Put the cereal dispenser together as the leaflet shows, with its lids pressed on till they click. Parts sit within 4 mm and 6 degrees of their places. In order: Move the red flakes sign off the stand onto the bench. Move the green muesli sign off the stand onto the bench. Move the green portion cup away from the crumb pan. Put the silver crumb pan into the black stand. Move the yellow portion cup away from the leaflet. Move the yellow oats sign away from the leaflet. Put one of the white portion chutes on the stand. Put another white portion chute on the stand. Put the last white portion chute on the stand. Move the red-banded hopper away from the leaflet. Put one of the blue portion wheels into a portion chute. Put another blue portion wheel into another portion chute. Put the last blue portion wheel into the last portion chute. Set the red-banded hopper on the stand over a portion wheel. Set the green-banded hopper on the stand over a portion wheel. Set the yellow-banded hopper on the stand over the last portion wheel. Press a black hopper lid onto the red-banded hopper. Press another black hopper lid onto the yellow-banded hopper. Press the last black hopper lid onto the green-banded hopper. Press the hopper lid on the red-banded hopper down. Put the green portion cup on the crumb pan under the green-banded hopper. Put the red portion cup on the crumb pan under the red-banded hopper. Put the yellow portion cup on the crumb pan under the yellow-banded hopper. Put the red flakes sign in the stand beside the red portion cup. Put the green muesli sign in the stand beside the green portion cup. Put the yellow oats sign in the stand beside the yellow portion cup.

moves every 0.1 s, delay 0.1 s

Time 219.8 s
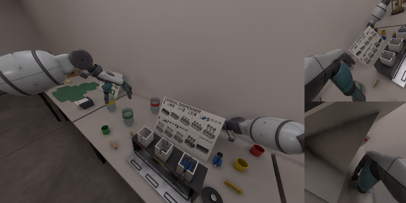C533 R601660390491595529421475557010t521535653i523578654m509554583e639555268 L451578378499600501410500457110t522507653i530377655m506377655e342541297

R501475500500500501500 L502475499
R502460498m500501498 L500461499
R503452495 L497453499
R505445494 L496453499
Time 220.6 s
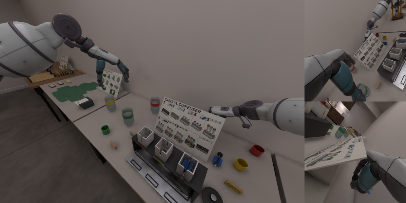C533 R604622386491595530421474556010t521536653i523578654m509556579e645526258 L450549378499600502410500456110t522507653i530377655m506377655e346538303

R504458492508491497500 L499496500
R505467492511488496500 L500500500
R504470494512486496500
R504473494512485496500
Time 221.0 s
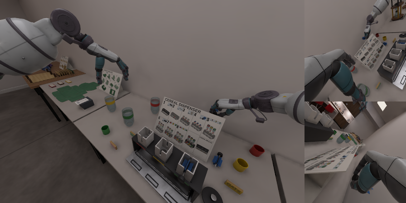C533 R606606383490590542412472539010t521536653i523578654m509556579e649523250 L450548378499600501410500456110t522507653i530377655m506377655e346538303

R503474495511485495500
R503475495511485494500
R503475495510484494500
R503475495510484494500
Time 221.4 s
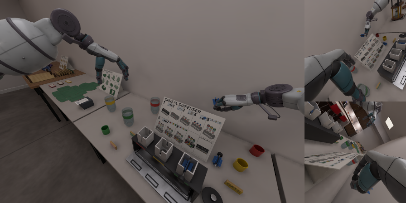C533 R607596381487584553405475517010t521536653i523578654m509556579e651524246 L450548378499600501410500456110t522507653i530377655m506377655e346538303

R504475496509484494500
R504477496508484493500
R503477496508484493500e497490503
R502476496508484493500e496488505
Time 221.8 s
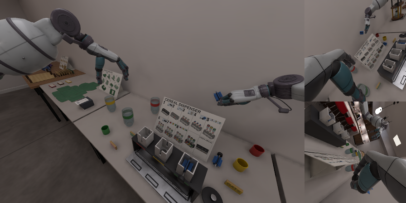C533 R608586379482578560402484491010t521536653i523578654m509556579e652523244 L450548378499600501410500456110t522507653i530377655m506377655e346538303

R501475496507484492500e496490505
R501476496506483492500e495492507
R501478496506483492500e494490508
R499477496506483491500e493487509
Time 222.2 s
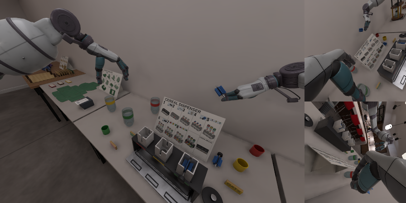C533 R609574377474573563407499463010t521536653i523578654m509556579e650518246 L450548378499600501410500456110t522507653i530377655m506377655e346538303

R497477496505484491500
R496477495504484491500
R495479495504483491500
R493478496504482491500t504522494
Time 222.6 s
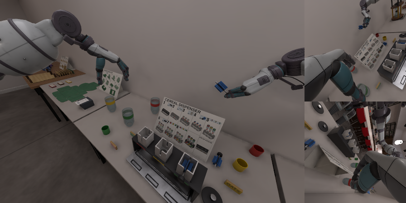C533 R608567376469572562417512445010t521536653i523578654m509556579e648515249 L450549378499600501410500456110t522507653i530377655m506377655e346538303

R492479496503483491500
R491480495502483492500
R489482494502483492500
R488482494503482492500e488484511
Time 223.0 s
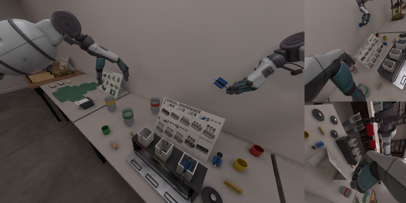C533 R604558373462573557436524427010t522536653i523578654m509556579e644509253 L450549378499600501410500456110t522507653i530377655m506377655e346538303

R487483494503482492500e487482511
R486485494502482492500
R484485495502482492500
R484488495502482492500
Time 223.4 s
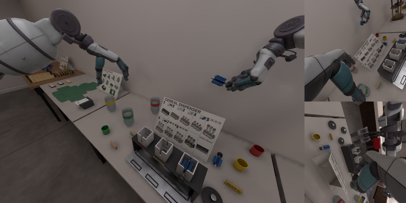C533 R598551370456575550460534415010t522536653i523578654m509556579e640503257 L450548378499600501410500456110t522507653i530377655m506377655e346538303

R483488494502482493500
R483490494502482493500
R482491494502482493500
R482492495502482494500
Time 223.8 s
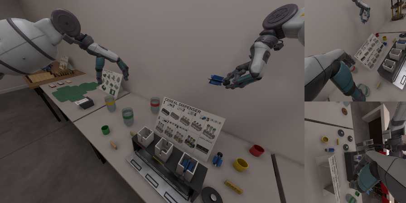C533 R591546367452578540488540409010t522536653i523578654m509556579e635498261 L450548378499600501410500456110t522507653i530377655m506377655e346538303

R482492495502481495500e487488509
R482494495502481495500
R482494494502481495500
R482494494502481495500
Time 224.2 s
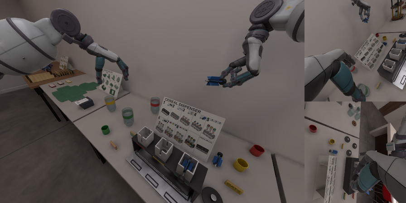C533 R583543363448581528520543412010t522536653i523578654m509556579e629493265 L450548378499600501410500456110t522507653i530377655m506377655e346538303

R482495495503481496500
R481496495503481497500
R482496495503482497500
R482496495504482498500e494493502
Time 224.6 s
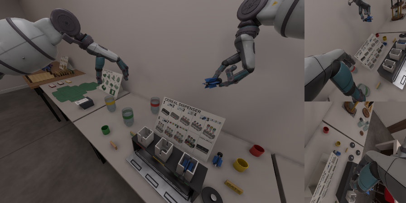C533 R576541361447583518543544421010t522536653i523578654m509556579e627491266 L450548378499600501410500456110t522507653i530377655m506377655e346538303

R482496494504481498500t502521493e494492501
R482496494504481499500
R482496495504481499500
R482496495505481500500
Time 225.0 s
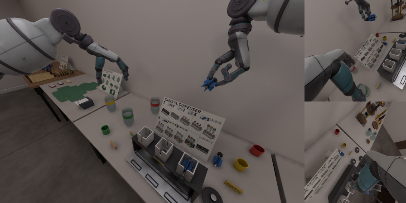C533 R568540358445583508564547439010t522536653i523578654m509556579e624488267 L450548378499600501410500456110t522507653i530377655m506377655e346538303

R481496495505481500500
R482496494505482500500
R481496494506482501500e500497498
R482496494506482502500e502498496
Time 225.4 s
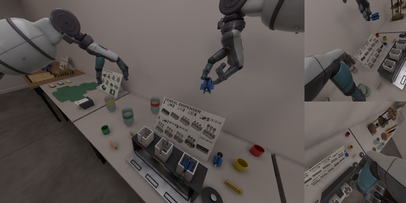C533 R560538355445583499578551462010t522536653i523578654m509556579e623488268 L450548378499600501410500456110t522507653i530377655m506377655e346538303

R482496494506481502500e502499497
R482496494507482503500e504502497
R482496494507482503500e505502496
R481497494507482504500e506504496
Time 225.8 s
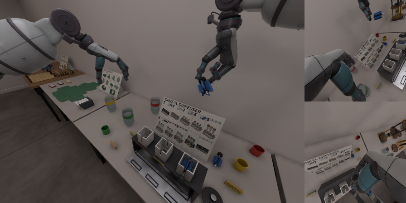C533 R551537352444582490583556493010t521536653i523578654m509556579e625488266 L450548378499600501410500456110t522507653i530377655m506377655e346538303

R481496494508483504500e506504496
R481496493508483504500e507505495
R481495493509483504500e508506495
R481496493509483505500e508506495
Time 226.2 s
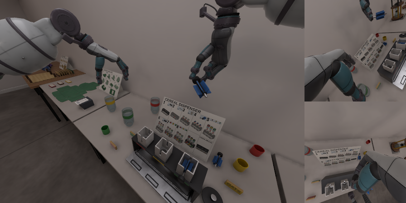C533 R543535349443581485578559521010t521536653i523578654m509556579e627490265 L450548378499600501410500456110t522507653i530377655m506377655e346538303

R481496493509484506500
R480497493509484506500
R480496493510484506500
R479497493510485506500
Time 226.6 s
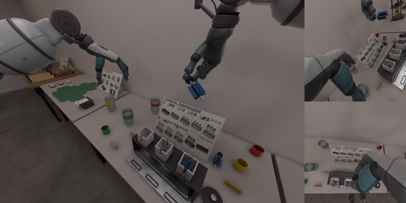C533 R534533346441579482565560547010t521536653i523578654m509556579e630493263 L450548378499600501410500456110t522507653i530377655m506377655e346538303

R479497492511485506500
R478498492511485506500
R478499492511485506500e508510496
R477501492512486505500
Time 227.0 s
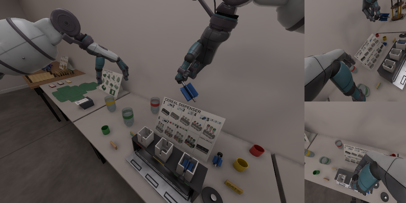C533 R526532343439577481550556567010t521536653i523578654m509556579e633497262 L450548378499600501410500456110t522507653i530377655m506377655e346538303

R477501492513486505500
R476504492513486505500
R477506492513487505500
R477508493513487504500
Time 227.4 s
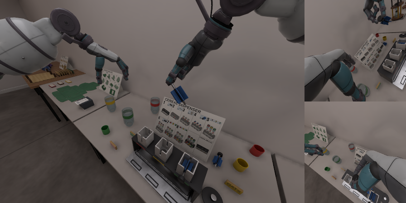C533 R515533339438577483528542586010t521536653i523578654m509556579e636503262 L450548378499600501410500456110t522507653i530377655m506377655e346538303

R477510493514487503500
R476513493514487503500
R479514494514488502500
R487510496509492501500
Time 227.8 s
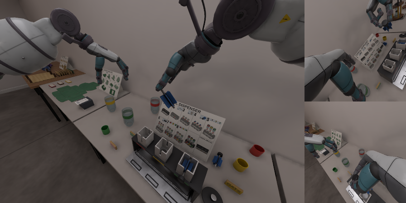C533 R506538337439578486511526596010t521536653i523578654m509556579e637508263 L450548378499600501410500456110t522507653i530377655m506377655e346538303

hold
hold
hold
R492509498506495500500e500502501
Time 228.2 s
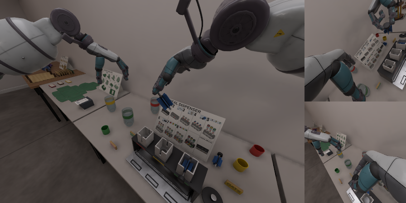C533 R504539336439579487507521598010t521536653i523578654m509556579e638511264 L450548378499600501410500456110t522507653i530377655m506377655e346538303

R485517497512490499500e500510504 Le499499499
R482522496515488498500e499515507
R484522496515488497500
R486525496514488496500
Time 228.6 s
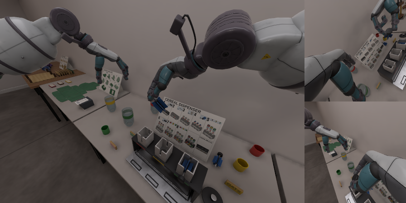C533 R498547335444582494491502600010t521536653i523578654m509556579e637515266 L450548378499600501410500456110t522507653i530377655m506377655e346538303

R487523497515488495500
R488525498514488494500
R489526498514488493500
R490525499514488492500
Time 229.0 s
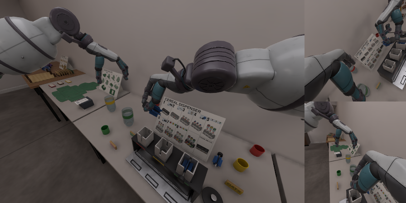C533 R493558334452588502473483595010t521536653i523578654m509556579e636521270 L450548378499600501410500456110t522507653i530377655m506377655e346538303

R491526499513489491500e494505508
R491525499512489490500e493503509
R491525498512489489500e490503511
R490527498511489489500
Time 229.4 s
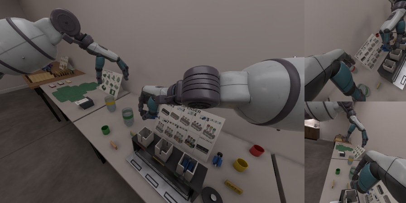C533 R490568335462592511457472586010t521536653i523578654m509556579e634524273 L450548378499600501410500456110t522507653i530377655m506377655e346538303

R490526499511489488500
R491527500510490487500
R490527499509490486500
R490528499509490486500
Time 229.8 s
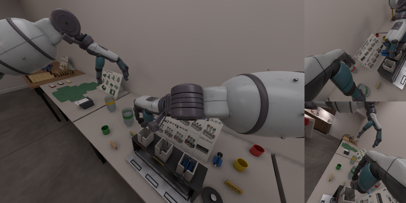C533 R487580335477595520439469573010t521536653i523578654m509556579e629525279 L450548378499600501410500456110t522507653i530377655m506377655e346538303

R490529499508491486500e480495518
R491533499506494490500e482505517
R492535499503497494500
R496532499
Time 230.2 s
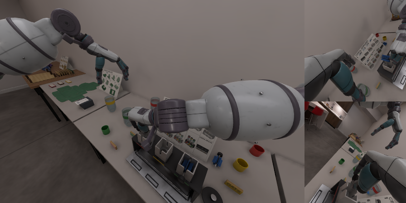C533 R483593335490595528426474563010t521536653i523578654m509556579e622525286 L450548378499600501410500456110t522507653i530377655m506377655e346538303

R499523500501499499500
R500512500
hold
hold
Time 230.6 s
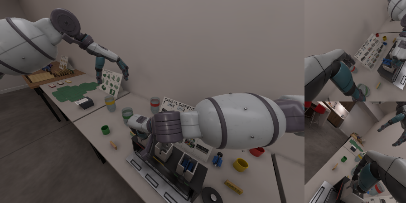C533 R482601335491595529425475561010t521536653i523578654m509556579e619533289 L450548378499600501410500456110t522507653i530377655m506377655e346538303

hold
hold
hold
hold
hold
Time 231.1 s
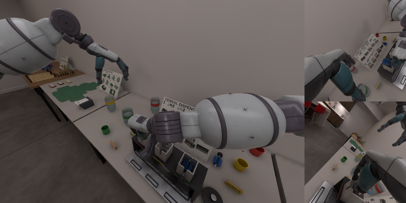C533 R482601335491595529425475561010t521536653i523578654m509556579e620533289 L450548378499600501410500456110t522507653i530377655m506377655e346538303

R499507499502502498500
R497514498505504497500
R496516497507505495500
R496512498507505495500
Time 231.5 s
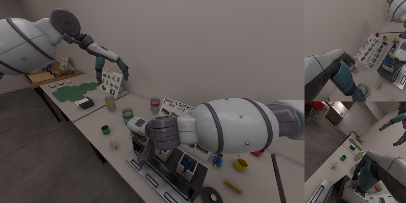C533 R482605334495594533427474563010t521536653i523578654m509556579e618536290 L450548378499600501410500456110t522507653i530377655m506377655e346538303

R498506499505504496500
R499503499
hold
hold
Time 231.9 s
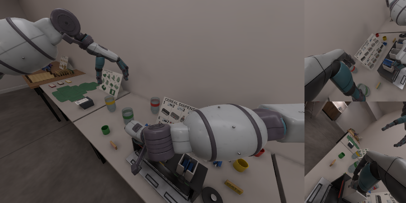C533 R481607334501592539428474565010t521536652i523578654m509556579e614540294 L450548378499600501410500456110t522507653i530377655m506377655e346538303

hold
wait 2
R500499500498501502500
R500499500496501504500
R500498500495502505500
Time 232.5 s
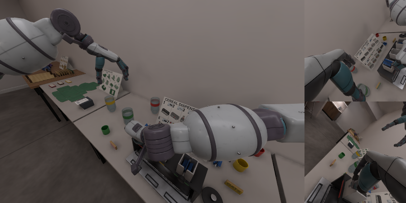C533 R481607334501593538429474565010t520536652i523578654m509556579e614540294 L450548378499600501410500456110t522507653i530377655m506377655e346538303

R501499500496502504500
R501503500497501502500
R500506500
R499507500
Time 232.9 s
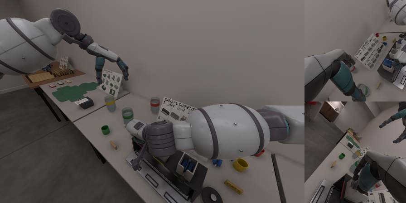C533 R481607334496594533432474568010t519536652i523578654m509556579e616541292 L450548378499600501410500456110t522507653i530377655m506377655e346538303

R500506500
R500505500
R500506500
R500512500
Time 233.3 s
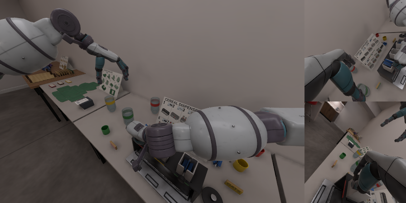C533 R481609334496595532432474568010t519536652i523578654m509556579e616543292 L450548378499600501410500456110t522507653i530377655m506377655e346538303

R500518500
R500521500t506521494
R500519500
R500514500
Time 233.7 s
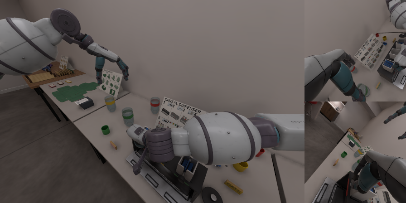C533 R481617334496595532432474568010t521536652i523578654m509556579e615551292 L450548378499600501410500456110t522507653i530377655m506377655e346538303

R500509499
R500505500
R501504500e500500500
hold
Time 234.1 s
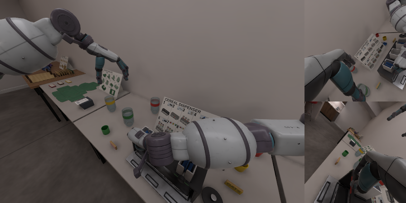C533 R481621334496595532432474568010t521536652i523578654m509556579e615553292 L450548378499600501410500456110t522507653i530377655m506377655e346538303

hold
hold
hold
hold
Rt502511497i502489497
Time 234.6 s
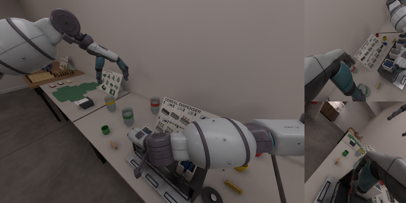C533 R481621334496595532432474568010t521536652i523577654m509556579e615552292 L450548378499600501410500456110t522507653i530377655m506377655e346538303

Rt500499500i500500501
Ri500501500
Rt500499500
Ri500500499
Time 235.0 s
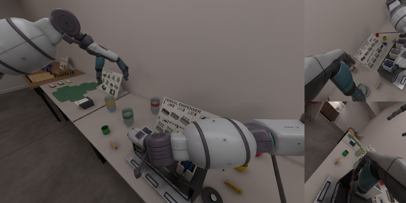C533 R481621334496595532432474568013t521534653i523580655m509556579e615552292 L450548378499600501410500456110t522507653i530377655m506377655e346538303

Rt500499500i500500499
Rt500495500i499505500m500500501
Rt500490500i498510500m500499506
Rt501489500i498513500m500500507
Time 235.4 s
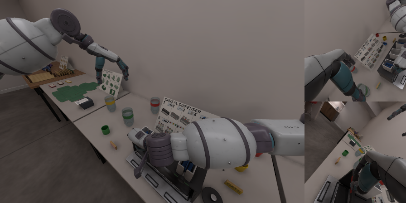C533 R481621334496595532432474568017t521531653i523583654m509555579e615552292 L450548378499600501410500456110t522507653i530377655m506377655e346538303

Rt501493500i499508500m500500507
Rm500500507
Rm500499506
Rm499499505
